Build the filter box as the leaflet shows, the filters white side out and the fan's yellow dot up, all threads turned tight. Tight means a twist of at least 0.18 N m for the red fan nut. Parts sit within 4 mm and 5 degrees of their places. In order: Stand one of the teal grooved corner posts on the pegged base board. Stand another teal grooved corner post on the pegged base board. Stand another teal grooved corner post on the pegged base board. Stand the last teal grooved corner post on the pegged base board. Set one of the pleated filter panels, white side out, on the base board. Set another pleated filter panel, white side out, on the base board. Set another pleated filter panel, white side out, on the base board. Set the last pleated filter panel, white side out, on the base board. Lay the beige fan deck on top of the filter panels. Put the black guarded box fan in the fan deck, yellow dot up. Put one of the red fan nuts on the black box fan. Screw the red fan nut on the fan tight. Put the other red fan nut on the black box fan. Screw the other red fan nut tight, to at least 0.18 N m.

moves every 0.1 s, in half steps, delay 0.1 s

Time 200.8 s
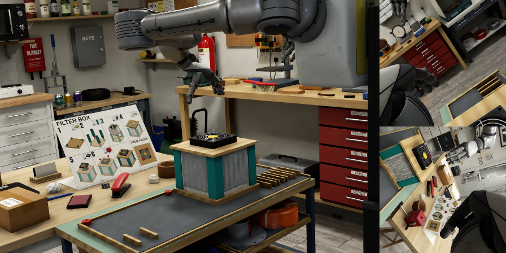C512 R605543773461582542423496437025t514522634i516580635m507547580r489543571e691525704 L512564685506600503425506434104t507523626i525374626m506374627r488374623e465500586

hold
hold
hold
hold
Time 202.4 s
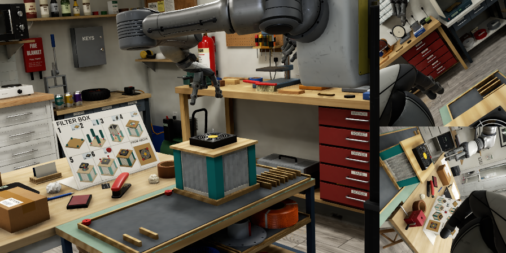C512 R604544774461582542423495437025t514522634i516580635m507547580r489543571e690525704 L512565686506600503425506434104t509510633i526387635m507387635r489457573e465500587

L492500495496494500500t501491501i500508501m500508500
L482502494492486499500t502489500i500510500m500510499
L470504495488478499500t502490500i500510500m500510500
L462506495484472497500t502491500i500510500m500510500
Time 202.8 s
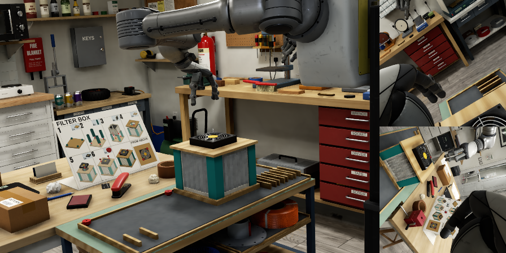C512 R604544774461582542423495437025t514522634i516580635m507547580r489543571e690525704 L508566686507600498432503427082t511497634i525400636m507398635r489457571e465499586

L457510492482468496500t502491500i500510500m500511500
L457512490480466498500t502490500i500510500m500511500
L457514490480466498500t502489500i500510500m500511500
L457514490482466498500t502490500i500510500m500510500
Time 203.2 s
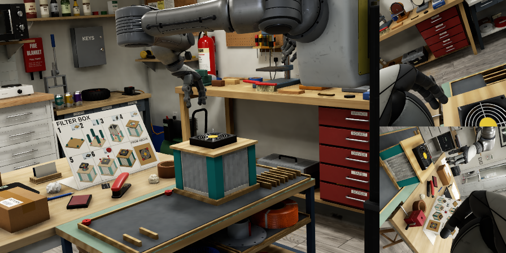C512 R604544774461582542423495437025t514522634i516580635m507547580r489543571e690525704 L499568684511598486451493413057t513485634i525413636m507412635r489457571e464498586

L457516486482466498500t499500500i500501500m500501500e501488506
L457516486482466498500t500490499i500506499m500506499r500500498e502486504
L457518486484464501500t500499500i500504500m500503500r500499500e501496506
L457520486484464501500t500497500m500505500r500500501e502502504
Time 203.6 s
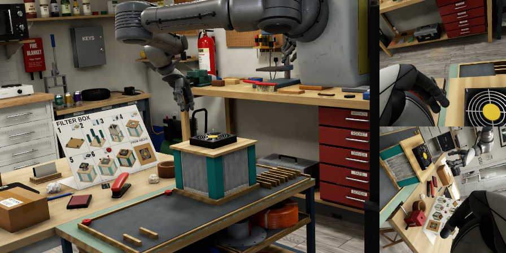C512 R604544774461582542423495437025t514522634i516580635m507547580r489543571e690525704 L491572682517596477473482405041t514477634i525420635m507419635r489456570e464495585

L457520484484464501500t500494499i500503499m500503499r500500501e502500504
L457518482486464501500t501482496i499508498m499508498r500500497
L457520482486464501500t500501500i500499500m500500501r499500500
L458520480486464501500r500500501
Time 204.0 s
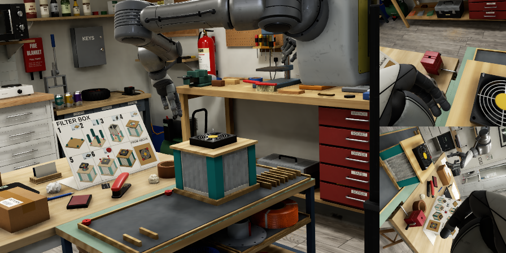C512 R604544774461582542423495437025t514522634i516580635m507547580r489543571e690525704 L482576679524593471498471404026t516468632i525426634m506425634r489456570e464495584

L458522480486464501500i501496501
L458524478486464503500m500499500
L458524478488464503500
L456522478488464503500
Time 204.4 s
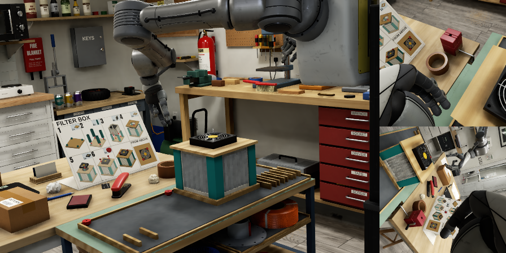C512 R604544774461582542423495437025t514522634i516580635m507547580r489543571e690525704 L473581675531590469523462411040t514477634i526421635m507422635r489456571e463496583

L458524476488464503500e502504504
L458524476488464505500e503502508
L458524474489464505500e501502506
L458524472489464505500
